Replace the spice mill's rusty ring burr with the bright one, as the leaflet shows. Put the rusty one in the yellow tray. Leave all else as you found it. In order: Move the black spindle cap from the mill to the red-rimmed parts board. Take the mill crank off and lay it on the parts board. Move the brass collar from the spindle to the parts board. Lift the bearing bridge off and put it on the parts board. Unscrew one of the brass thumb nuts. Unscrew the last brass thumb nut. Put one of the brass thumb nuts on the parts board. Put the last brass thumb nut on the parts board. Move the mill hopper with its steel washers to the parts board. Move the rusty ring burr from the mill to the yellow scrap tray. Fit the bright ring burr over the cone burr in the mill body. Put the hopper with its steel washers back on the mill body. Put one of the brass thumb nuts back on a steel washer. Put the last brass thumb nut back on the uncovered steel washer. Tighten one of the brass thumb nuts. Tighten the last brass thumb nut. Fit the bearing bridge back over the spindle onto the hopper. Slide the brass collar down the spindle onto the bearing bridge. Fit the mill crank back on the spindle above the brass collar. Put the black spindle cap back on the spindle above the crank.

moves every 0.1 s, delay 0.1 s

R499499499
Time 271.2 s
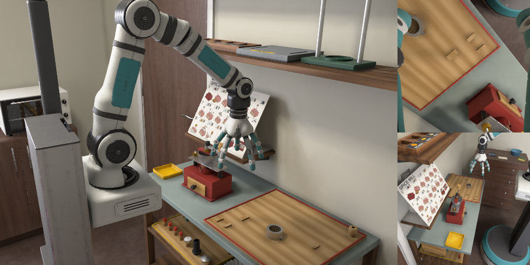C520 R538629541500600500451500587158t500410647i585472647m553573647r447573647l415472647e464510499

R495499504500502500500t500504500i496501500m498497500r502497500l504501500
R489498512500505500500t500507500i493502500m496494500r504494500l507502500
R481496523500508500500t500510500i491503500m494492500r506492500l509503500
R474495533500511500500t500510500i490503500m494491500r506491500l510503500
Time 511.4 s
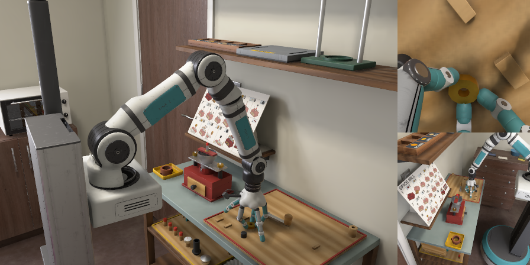C520 R554699544500600500584500554029t500478646i608465633m514518645r487518646l396466637e509547521

R499483499i494502505l502501501
R498468501i494502504
R497456504500499500500t500514492i494502504m492491494r508489493
R494451511500498500500t500516491i494502504m491490494r509487492l497499498
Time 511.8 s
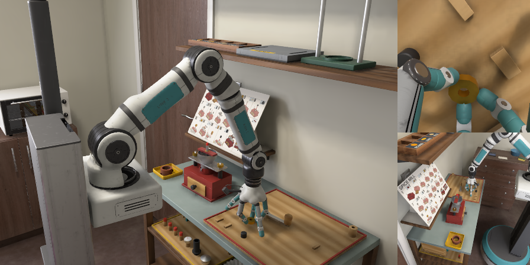C520 R554689544500600500584500554028t500478646i600467639m514518645r487518646l404469642e503538518

R490452519t500518490i493502504m490489493r510486491
R485458527500498500500
R481464534500497500500
R479471539500497501500i497501501
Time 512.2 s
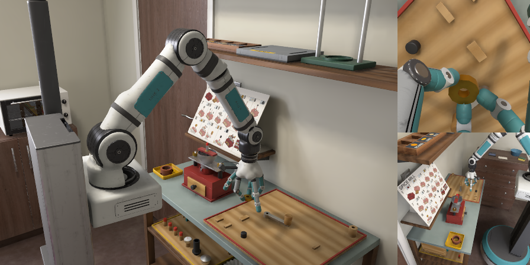C520 R549671552501600500583499556028t500479645i594469643m513518645r487518646l403469642e494530518

R478475542500498501500
R478477543500498500500t500517490i497501501
R477477543500498500500
R477477543501498500500
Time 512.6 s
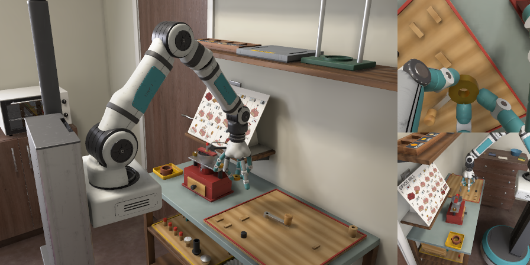C520 R540659571501600500581500559028t500479645i591471644m513518645r487518646l402469642e484526523

R477477543501498501500
R478477542500498501500
R478478542500498500500
R477478543501498500500
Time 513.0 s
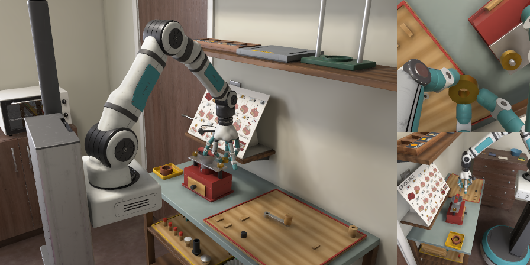C520 R530650591500600499579500561028t500479645i590471645m513518645r487518646l402469642e478525528

R477477543501498500500m489489492
R477477542501498500500
R478478540501498501500
R483482532500498501500
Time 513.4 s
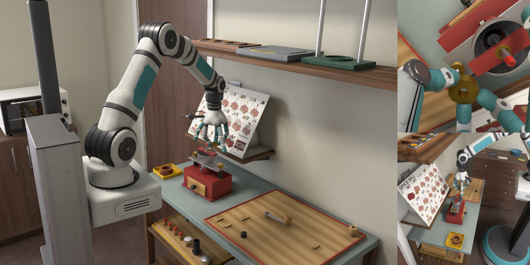C520 R519640610501600500577499564028t500479645i590471645m513518645r487518646l402469642e473527535

R488487522r511486490
R493493511
hold
hold
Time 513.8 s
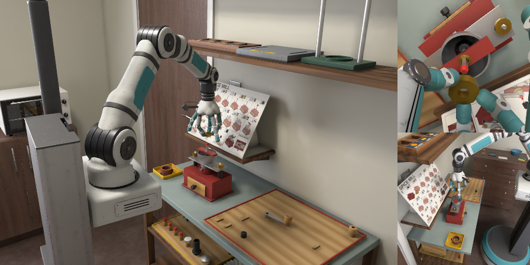C520 R514635621500600499576500565028t500479645i590471645m513518645r487518646l402469642e471530539

hold
R500509498500500499500
R500518498500500498500
R500518498
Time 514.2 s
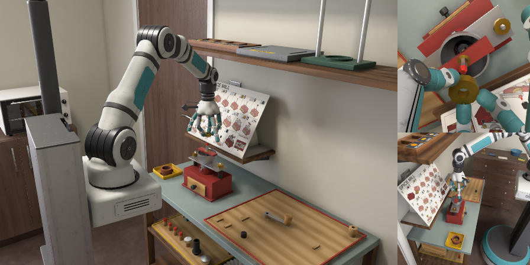C520 R514636621500600500576500565028t500479645i590471645m513518645r487518646l402469642e471530540

R500513498500500499500
R499509497
R499507498
hold
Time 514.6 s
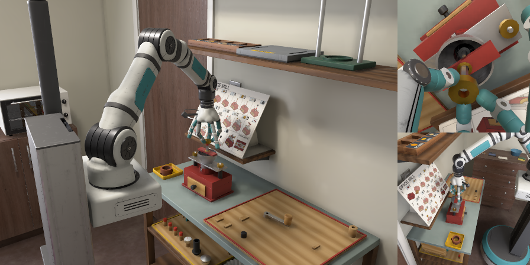C520 R514643621502600499576499565028t500479645i590471645m513518645r487518646l402469642e471532542

hold
hold
R500506498m489490493r512486490
R500514499499500499500
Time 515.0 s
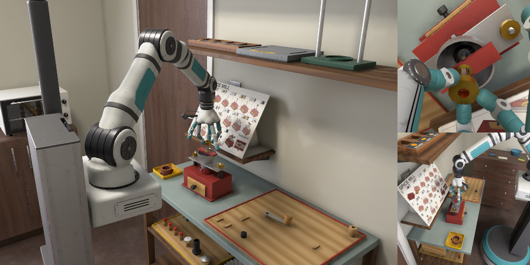C520 R514645621502600499576499565028t500479645i590471645m513518645r487518645l402469642e472533542

R500517499
R499514499
R499511498
R500507498
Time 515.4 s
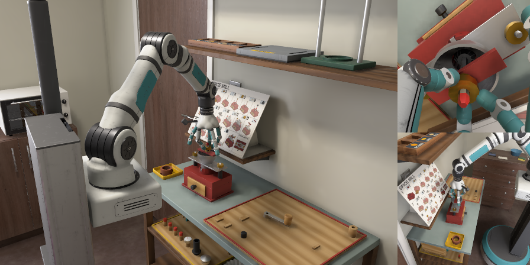C520 R514651621503600498576499565028t500479645i590471645m513519645r487518646l402469642e473535545

hold
hold
Rt500513493m492492495r509489493l499499499
Rt500504498m497497498r503496498l499500500
R499499498t500499500m500501500r500501500
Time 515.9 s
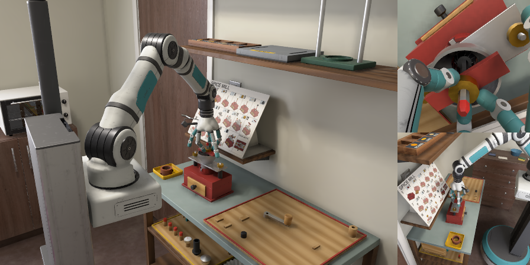C520 R514653621503600498576499565028t500479645i590471645m513519645r487519646l403468642e473536545

hold
Rt500499500m500501500r500501500
R500496499m500501500l501500501
R500485499t500497500m502502500r498502500
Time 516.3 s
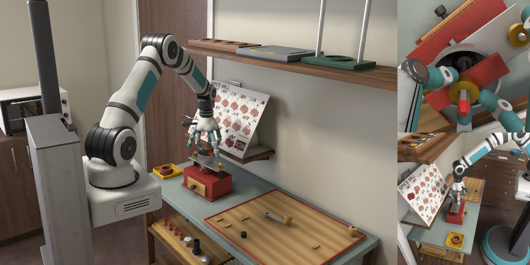C520 R514653621503600498576499565032t500477645i590471645m514520646r486520646l402469641e473536545

R501474497r498502499
R509466488500499500500t500496500i505498497r498502500l496499498
R520466478500498501500i512496493m501501500r498502500l492497494
R529478468t500497501i513496492m501501501r498502501l490497493
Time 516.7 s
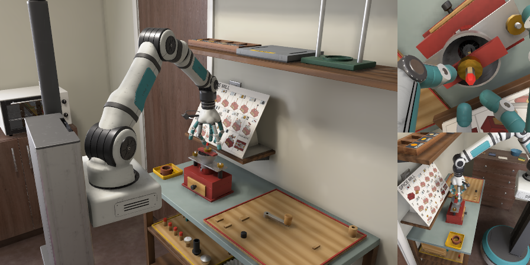C520 R517642618503600498575499566038t500473645i592470644m516522646r485522646l401468641e472532541

R535494462500499500500i516495489m502501501l494498495
R538501461500498500500i512496491l491497492
R538502461i510497493m501501500
R538501460500499500500t500499500l493498494
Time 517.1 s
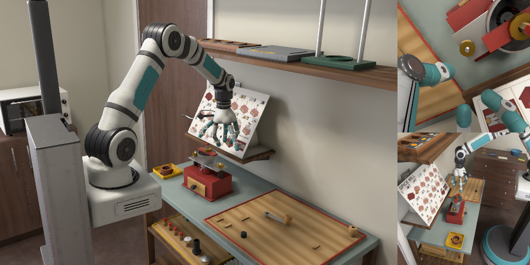C520 R533639603502600499574499568042t500471646i608465633m517523646r483524646l393465634e477527533

R537501459500499500500i503499498
R538501460500498500500l498499498
R538502460
R538505460500499500500
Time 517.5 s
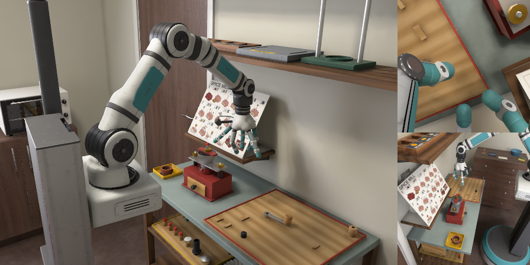C520 R550640585501600499572499569043t500470646i613463629m517524646r483524646l388464630e483527526

R537508461500498500500
R536513462500498500500
R534519463500498500500
R531527466500498500500
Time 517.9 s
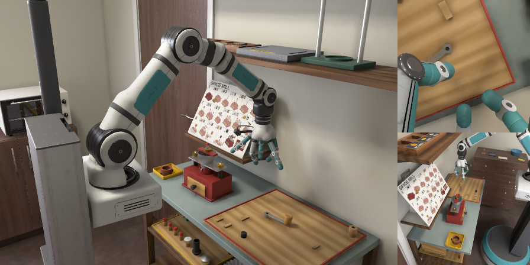C520 R566645569500600500570500571043t500470646i612464630m517524646r483524646l387463629e492530520

R528534470
R523541476500499499500
R517546481500498499500
R511549487
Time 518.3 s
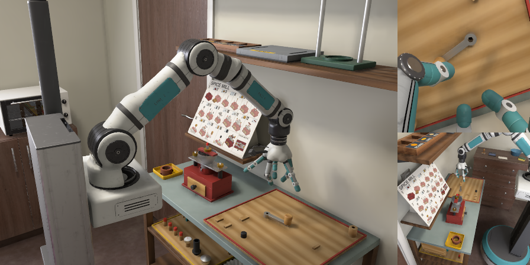C520 R578662557500600500568500573043t500470646i612464630m517524646r483524646l387463629e503539518

R507549492500499500500
R503540495
R500528497501499499500
R499514499
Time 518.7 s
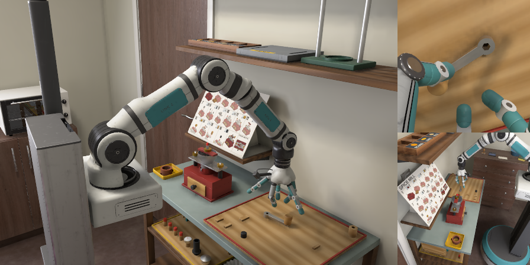C520 R581681554500600500567501574043t500470646i612464630m517524646r483524646l387463629e512551520

hold
R499499499500500500500
hold
R500500499
R500508499
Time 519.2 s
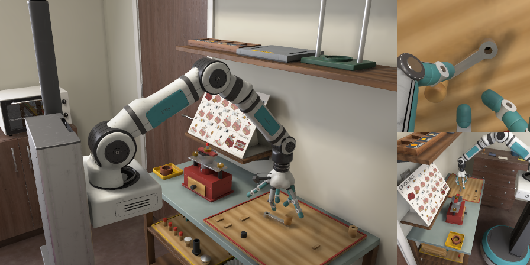C520 R581684554500600500567500575043t500470646i612464630m517524646r483524646l387463629e513553520

R499517499500499500500
R499523500
R499525500500499500500
R499519499
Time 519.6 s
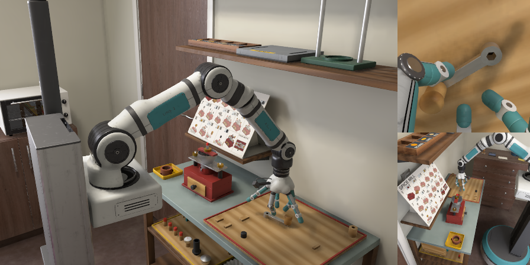C520 R581691554500600500566500575043t500470646i612464630m517524646r483524646l387463629e515557522

R499512499
R499508499
R499507499
hold
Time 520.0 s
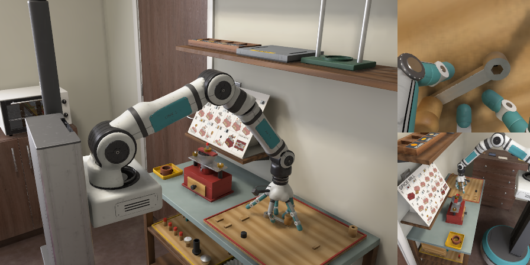C520 R581697554500600500566500576043t500470646i612464630m517524646r483524646l387463629e517562523

hold
hold
hold
Rt500503500m498498500r502498500
Rt500506500m496495500r504495500
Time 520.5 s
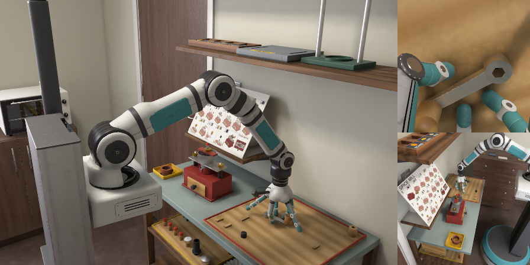C520 R581699554500600500566500576043t500470646i612464630m517524646r483524646l387463629e517563523

Rt500510500m494492500r506492500
Rt500511500m493491500r506490500
Rt500509500m495493500
Rt500504498m498497498r502497498l501500501
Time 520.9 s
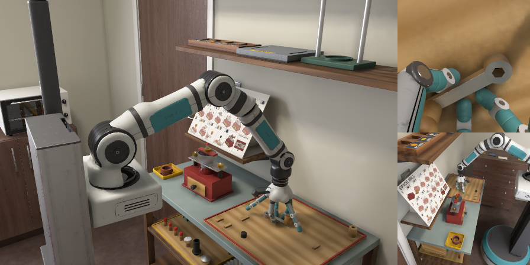C520 R581699554500600500566500576023t500481647i612464630m511516647r488516647l387463629e517563523

Rt500508496i497501502m495493496r505493496l505502504
Rt500512493i494502505m493490494r507490494l506502505
R500495499i492502507l506502505
R500488499i494502505m495492496r505492496l506502505
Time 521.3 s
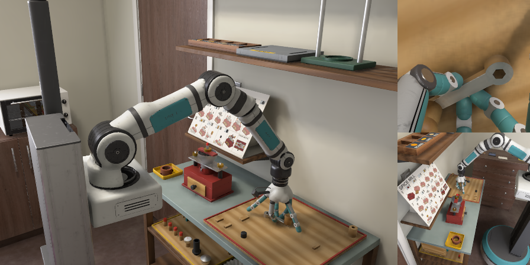C520 R581699554500600500566500576014t500485645i606466635m508512645r492512645l392465633e517563523

R499476499i497501503m497492496l506502505
R498462500500501500500t500511494i497501502r503492496l506502504
R495452503l506502504
R491448507500502500500i497501502l506502504
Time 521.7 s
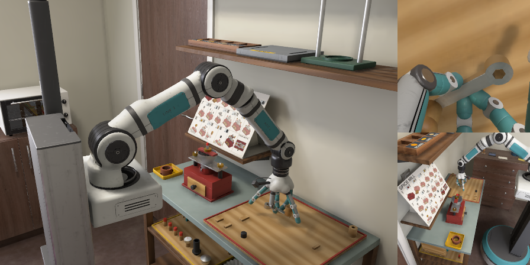C520 R580683555500600500566500575013t500485645i600467640m507512645r492512645l400467639e512552521

R487449513i496501502l507502504
R482453518500502500500l507502504
R476458523500502501500i497501502m498492496l507502504
R472464527500503501500i496502502r502492496l506502503
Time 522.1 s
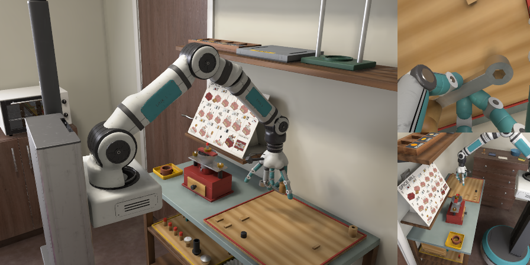C520 R574665561501600500568499573013t500485645i596468642m507512645r492512645l406469643e504541521

R469470531500503500500
R466475534500502500500
R465479535500502501500i497501501
R465482535500502501500i497501501m498491496
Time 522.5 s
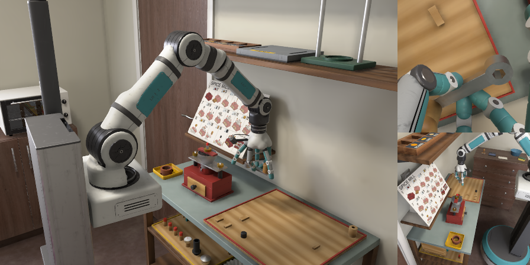C520 R560652576501600500571500570013t500485645i593470644m508512645r492512645l411471645e494533524

R464483535500502500500
R464482536501502500500
R463483535501502501500i499500501r501491496
R464483535500502501500
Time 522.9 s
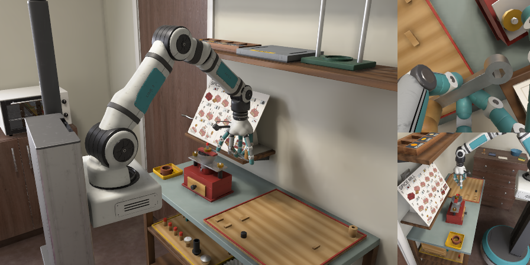C520 R544645592501600500573500568013t500485645i590471645m508512645r492512645l411471645e484529529

R465483535500502500500
R465483535501502500500
R468485531
R476488523500501501500
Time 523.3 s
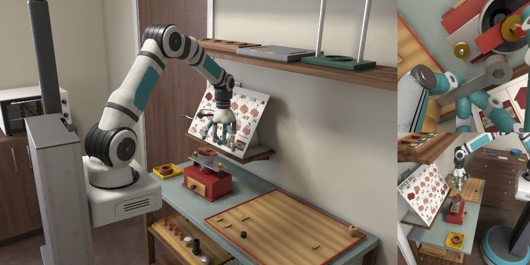C520 R528638609501600500575500566013t500484646i589471645m508511645r491511645l411471645e477528533

R485492513500501501500
Rm499491495r501491496
R499498499
hold
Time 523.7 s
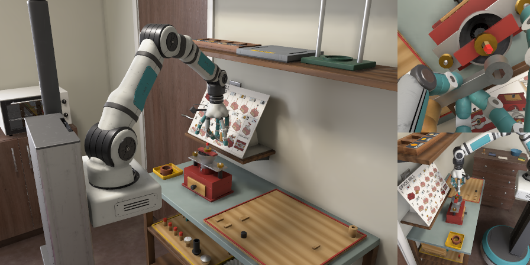C520 R523636614500600500576500565013t500484646i589471645m508511645r491511645l411471645e474529536

hold
R497503499496499497500
R496507499491498495500
R496511499493498497500t500512493m500491496r500491496
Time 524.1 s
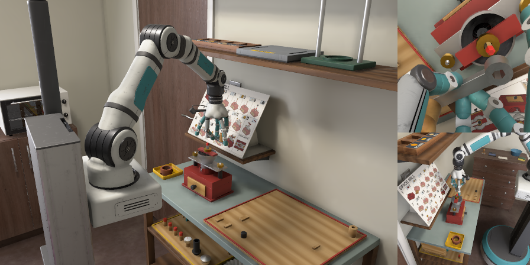C520 R522637614503600495575501566013t500484646i589471645m508511645r491511645l411471645e474529537

R497512499
R498510498
R499507498
R500506498
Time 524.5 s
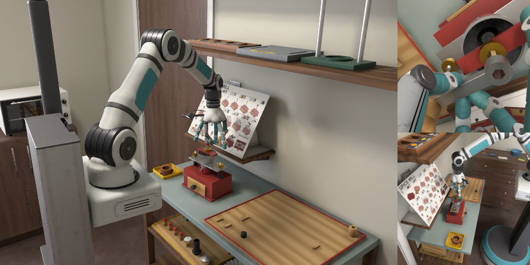C520 R521642614504600491575503566013t500484646i589471645m508511645r491511645l411471645e474532540

R500505499
R499503499
R499500498
hold
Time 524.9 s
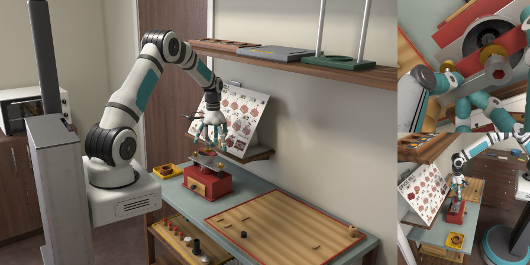C520 R521644614504600491575503566013t500484646i589471645m508511645r491511645l411471645e474533541

Rm501490496
hold
R500500499
R500505499499500500500
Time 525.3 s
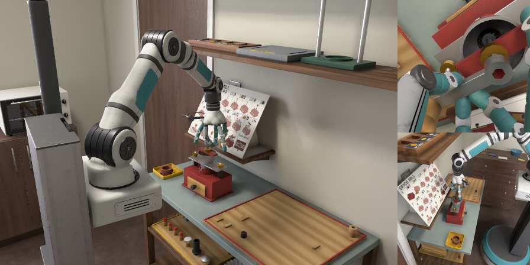C520 R521644614504600491575503566013t500484646i589471645m508511645r491511645l411471645e474533541

R499511499
R499511499
R499508498
R500503498r499491496
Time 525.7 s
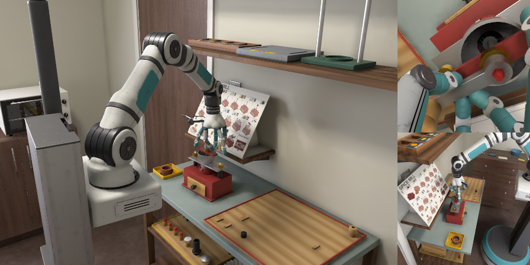C520 R521649614504599490575503566013t500484646i589471645m508511645r491511645l411471645e475535543

R500500498
hold
hold
Rt500509495m499494497r500494497
R499498499t500503498m500498499r500498499
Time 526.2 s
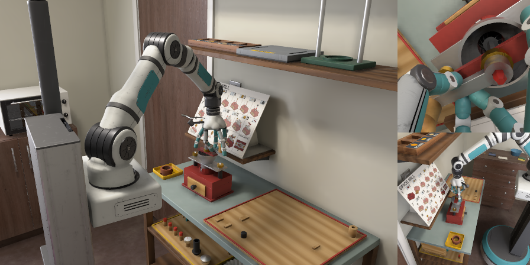C520 R521650614504599490575503566013t500484646i589471645m508511645r491511645l411471645e475535543

R499497499t500499500m501500500r499500500
Rm501500500r499501500
R500497498m501501500
R500495498t500500499m501501500r499501500
